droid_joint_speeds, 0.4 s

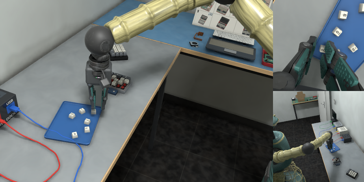R joints 119 23 61 95 -64 -72 -61, 758 -4 70, 0 0 -100, 84 54 0, 20. Torso joints 485. Camera 339 600 670, 34 -73 -60, -87 -48 10

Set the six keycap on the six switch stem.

[-0.13, -0.36, 0.16, -0.20, -0.01, -0.02, -0.36, 0.82, -0.001]
